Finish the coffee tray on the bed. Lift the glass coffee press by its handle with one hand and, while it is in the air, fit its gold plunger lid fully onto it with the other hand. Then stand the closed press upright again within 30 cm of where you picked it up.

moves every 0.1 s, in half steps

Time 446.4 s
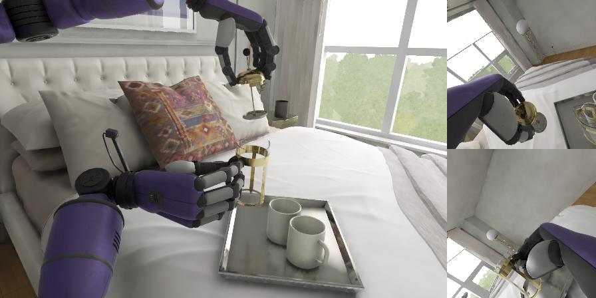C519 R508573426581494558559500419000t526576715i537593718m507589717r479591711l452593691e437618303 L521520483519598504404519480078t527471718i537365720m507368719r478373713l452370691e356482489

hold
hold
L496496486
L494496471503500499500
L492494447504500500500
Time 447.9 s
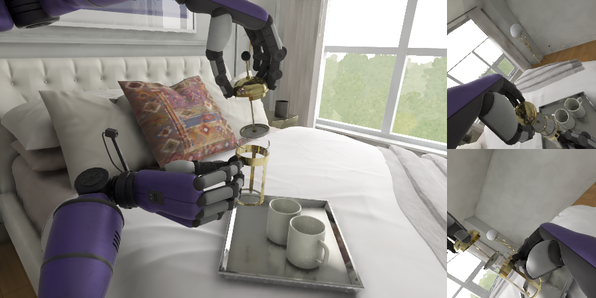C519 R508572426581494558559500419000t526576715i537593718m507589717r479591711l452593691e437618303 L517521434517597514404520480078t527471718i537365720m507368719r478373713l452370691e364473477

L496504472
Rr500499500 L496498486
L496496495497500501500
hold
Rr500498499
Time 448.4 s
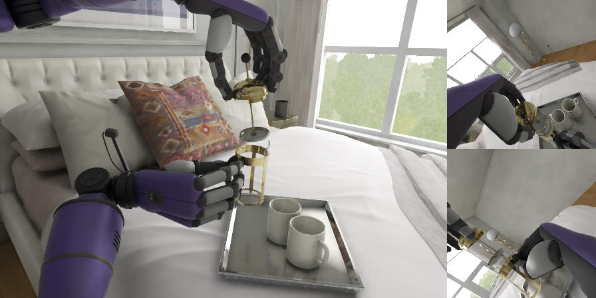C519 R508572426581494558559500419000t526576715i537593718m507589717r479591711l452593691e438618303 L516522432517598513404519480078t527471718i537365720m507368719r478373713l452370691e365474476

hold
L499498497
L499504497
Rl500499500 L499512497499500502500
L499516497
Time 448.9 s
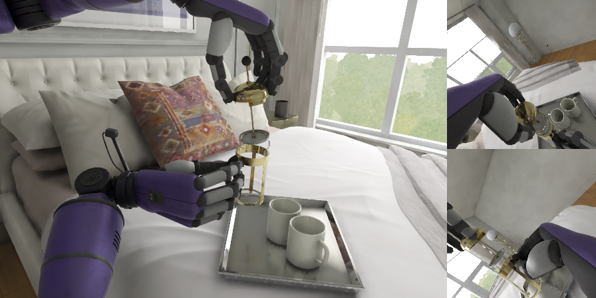C519 R508572426581494558559500419000t526576715i537593718m507589716r479590711l451592691e437618303 L517524432516598512404518479078t527471718i537365720m507368719r478373713l452370691e365475476

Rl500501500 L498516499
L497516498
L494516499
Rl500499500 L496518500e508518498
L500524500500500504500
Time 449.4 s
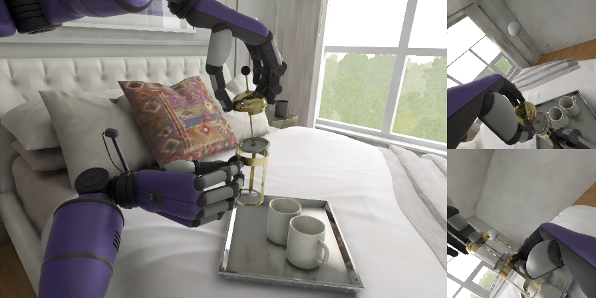C519 R508572426581494558559500419000t526576715i537593718m507589716r479590711l451593691e438618303 L516530432516598512404518479078t527471718i537365720m507368719r478373713l452370691e365477477

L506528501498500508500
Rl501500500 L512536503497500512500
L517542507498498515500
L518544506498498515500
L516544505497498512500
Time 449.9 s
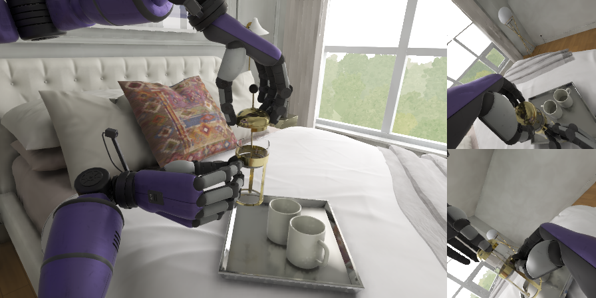C519 R508572426581494558559500419000t526576715i537593718m507589716r479590711l451593691e437618303 L520540434503599510402505479078t527471718i537365720m507368719r478373713l452370691e372482469

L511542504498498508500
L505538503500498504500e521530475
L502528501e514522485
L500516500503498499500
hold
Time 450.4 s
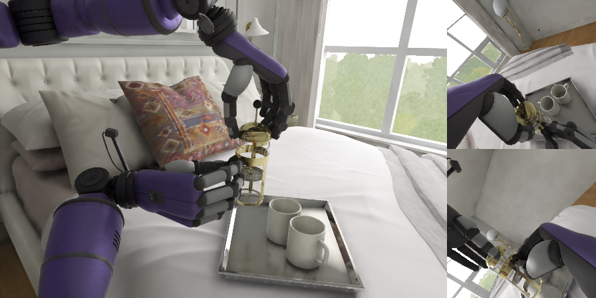C519 R508572426581494558559500419000t526576715i537593718m507589716r479590711l451593691e438618302 L522549435497600508403499478078t527471718i537365720m507368719r478373713l452370691e376485464

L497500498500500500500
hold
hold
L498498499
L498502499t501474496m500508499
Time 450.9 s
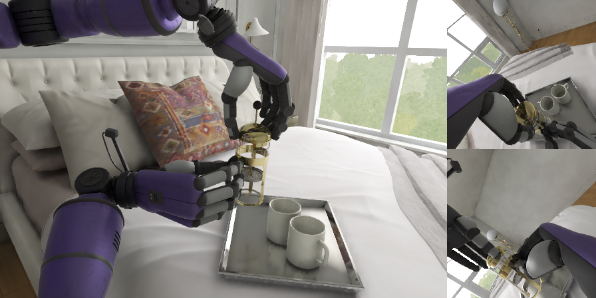C519 R508572426581494558559500419000t526576715i537593718m507589716r479590711l451593691e437618302 L522550435497600508403499478078t527471718i537365720m507368719r478373713l452370691e375486465

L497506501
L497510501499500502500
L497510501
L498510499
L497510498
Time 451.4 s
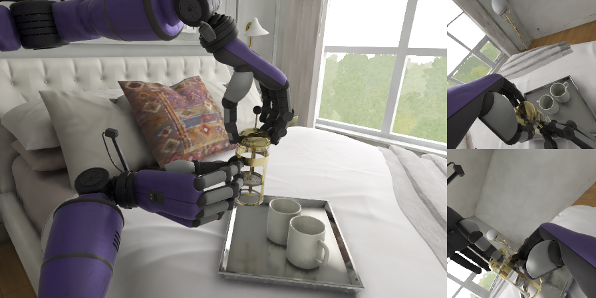C519 R508572426581494558559500419000t526576715i537593718m507589716r479590711l451593691e437618302 L522554436496600508403498478078t527471718i537365720m507368719r478373713l452370691e376488465

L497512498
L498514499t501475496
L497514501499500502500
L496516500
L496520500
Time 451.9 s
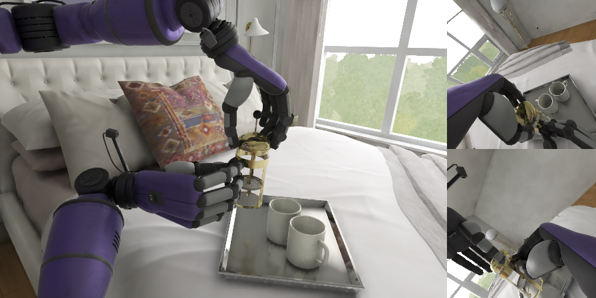C519 R508573426581496559559500419000t526575715i536593718m507589716r479589711l451593691e437618302 L522557436495600507403497478078t527471717i537365720m507368719r478373713l452370691e376490465

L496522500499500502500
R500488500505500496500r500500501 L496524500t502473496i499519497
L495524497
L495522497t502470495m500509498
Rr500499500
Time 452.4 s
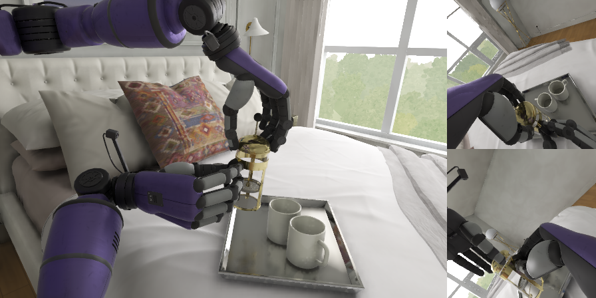C519 R508574426581496558558499419000t526575715i536593718m507589716r479590712l451594691e437618302 L522558436493600506403495477078t526471717i537365720m507368719r478373713l452370691e377491464

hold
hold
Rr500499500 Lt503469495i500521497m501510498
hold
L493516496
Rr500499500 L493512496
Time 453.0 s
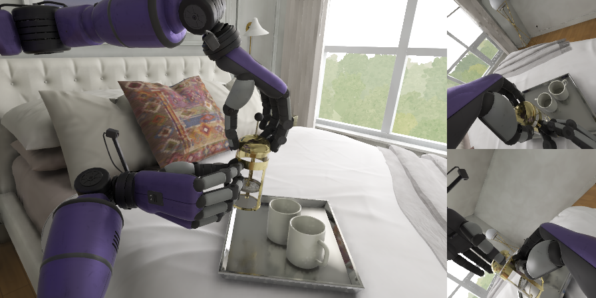C519 R508574426581496558558499419000t526575715i536593718m507589716r479588712l451594691e437618302 L522558436493600507403495477078t526470717i537364720m507367720r478373713l452370691e377491463

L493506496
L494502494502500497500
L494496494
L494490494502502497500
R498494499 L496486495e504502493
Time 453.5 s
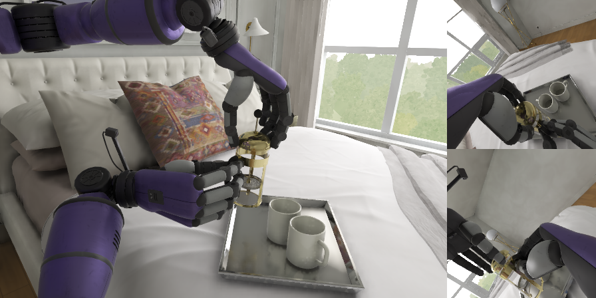C519 R508572426581494558558500419000t526575715i536593718m507589716r479587712l451594691e437618303 L522555436495600508403497477078t526470717i537364720m507367720r478373713l452370691e376490464

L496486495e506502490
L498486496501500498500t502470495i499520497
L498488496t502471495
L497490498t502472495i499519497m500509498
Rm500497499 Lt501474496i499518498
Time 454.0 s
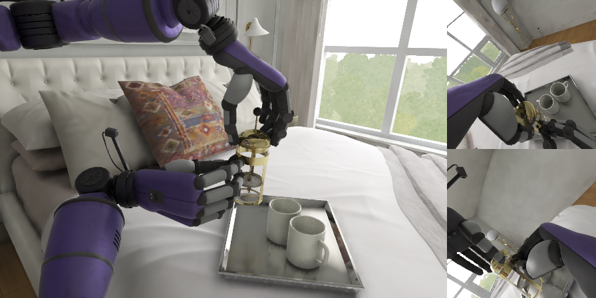C519 R508572426581493558558500419000t526576715i537593719m507589716r479587712l451594691e438618303 L522554436496600509403498477078t527471717i537365720m507367719r478373713l452370691e376488465

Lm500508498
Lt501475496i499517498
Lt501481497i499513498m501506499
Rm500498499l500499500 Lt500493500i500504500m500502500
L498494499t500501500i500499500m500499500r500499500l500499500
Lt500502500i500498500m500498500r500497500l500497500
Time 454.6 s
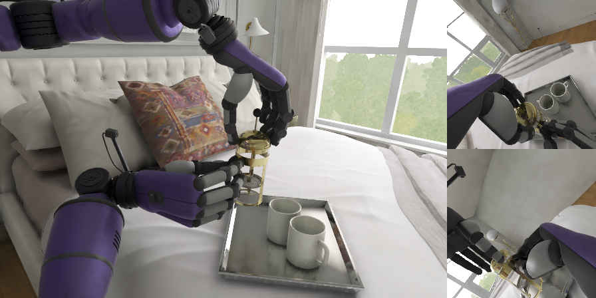C519 R508572426581494558558500419000t526576715i537593719m507588716r479587712l451593691e437618303 L522554436496600508403498477081t526473718i537364720m507367720r478373713l452369691e376488465

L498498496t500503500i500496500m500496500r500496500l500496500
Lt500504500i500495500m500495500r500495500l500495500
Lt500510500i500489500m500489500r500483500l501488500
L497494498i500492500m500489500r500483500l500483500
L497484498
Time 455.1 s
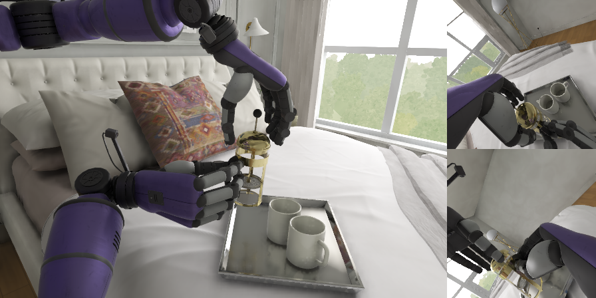C519 R508572426581494558559500419000t526576715i537593719m507588716r479587712l451593691e437618302 L522553435496600508403498477103t526483718i537353720m507354720r478354713l452351691e376488464

R500496500 L496468500
R503498506499500497500 L495454501499500497500
R509504517497500498500 L488446512500498496500
R514512527492500498500 L479446527501498494500
R519520532489500498500e511490529 L468454551500496488500e464496553
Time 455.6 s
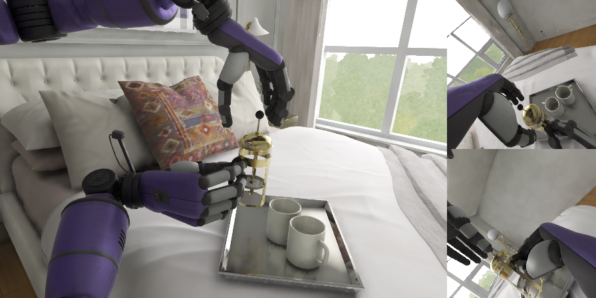C519 R511575431581496558558496419000t526576715i537593719m507588716r479587712l451593691e438617305 L520541439501600509403503476105t526483718i537353720m507353720r478352713l452348691e373483468

R521528535488500500500e511488529 L458466568500494484500e446504577
R517534531e506490525 L448476585499492481500e430516591
R510536522496500500500e502494517 L445480590498492480500e423526592
R506540510e498500508 L443484594498492480500e422532586
R503538506e495500504 L443488594498492483500e424534574
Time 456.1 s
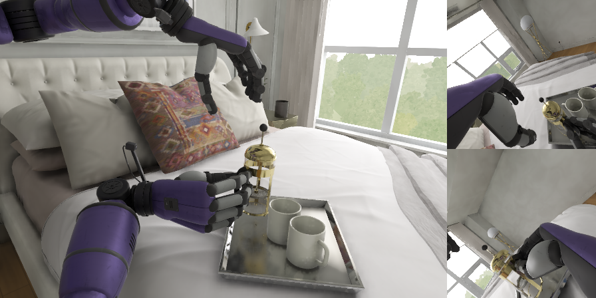C519 R515586437582499558557491419000t526576715i537593719m507588716r479587712l451593691e439616309 L508535463523597511408525469105t526484718i537353720m507352720r478352713l452348691e350483494

R502532501e495500501 L449490584499492486500e435532559
R498526499e496500502 L457490570500494488500e447530543
R497518498 L469494549500494496500e470522524
R497512498 L481496533499496497500e486520512
R498502496 L492498514
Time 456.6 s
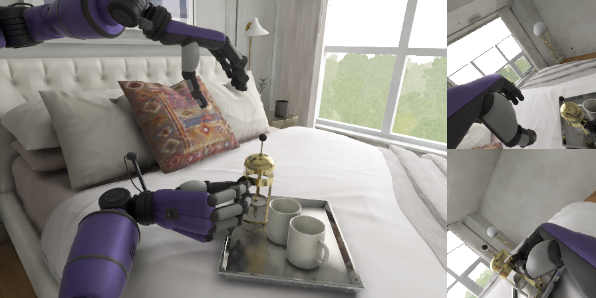C519 R515592437581499558558491419000t526576715i537593719m507589716r479587712l451593691e438616308 L500532478533593513413536465105t526484718i537353720m507352720r478352713l452348691e334488507

R496500495
hold
L498496496
hold
hold
hold
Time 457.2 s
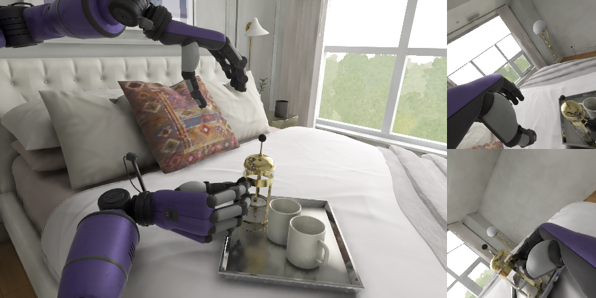C519 R515592437581499558558492419000t526576715i537593719m507589716r479587712l451593691e437617308 L500533478532594513413534465105t526484718i537353720m507352720r478352713l452348691e334488507

hold
R498500499499500502500t502513495i499492497m500499499l500500499
Rt501500500i500499500m500499500l500499500
Rt500499500i500501500m500501500r500502500l500502500
Rt500498500i500503500m500503500r500503500l500504500
Rt500497500i500504500m500505500r500504500l500505500
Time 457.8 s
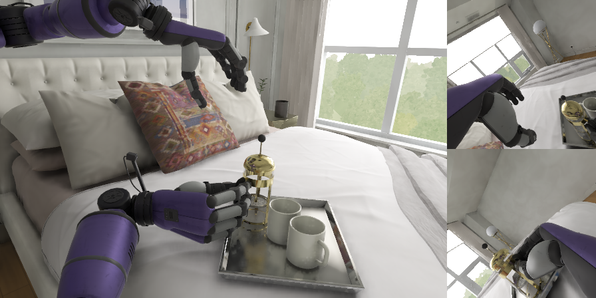C519 R515593437581500558558492419000t526574715i537595719m507589716r479589712l451594691e437617308 L500533478532594513413534465105t526484718i537353720m507352720r478352713l452348691e334488507

Rt500490501i500508500m500509501r500512500l500511500
Rt500476502i500516501m500518502r500521501l500516500
Rt500474501i500520500m500517501r500526501l500521500
Rt500483501i500515500m500519502l500518500
Rt500493501
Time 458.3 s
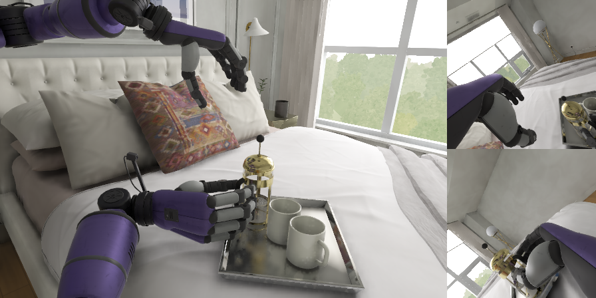C519 R515593437581500558558492419044t526546717i537618719m507613718r479618713l451621691e437617308 L500533478532594513413534465105t526484718i537353720m507352720r478352713l452348691e334488507

hold
Rr500501500
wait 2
R497498498
hold
R495498497
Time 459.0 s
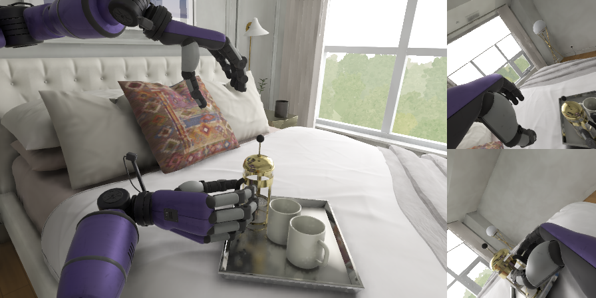C519 R514593437581500558558492419050t526544718i537620719m507620719r479621713l451624691e437617308 L500533478532594513413534465105t526484718i537353720m507352720r478352713l452348691e334488507

R496498495
R496500495
R496500495
hold
R497498498
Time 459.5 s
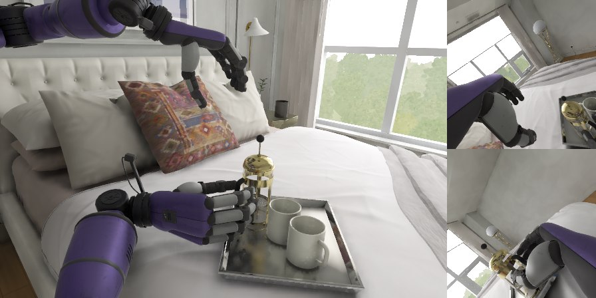C519 R514593436581500558558492419050t526544718i537620719m507620719r479621713l451624691e436617307 L500533478532594513413534465105t526484718i537353720m507352720r478352713l452348691e334488507

R497496498
hold
R495498497
R495498497
R490498494
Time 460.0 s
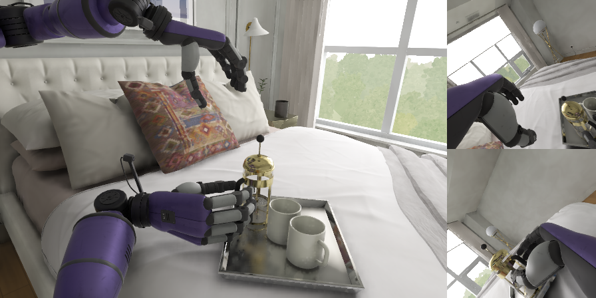C519 R513593436581500558558492419050t526544718i537620719m507620719r479621713l451624691e436618307 L500533478532594513413534465105t526484718i537353720m507352720r478352713l452348691e334488507

R485496489
R478498482
R473496479
R466496478e494504490
R465490477
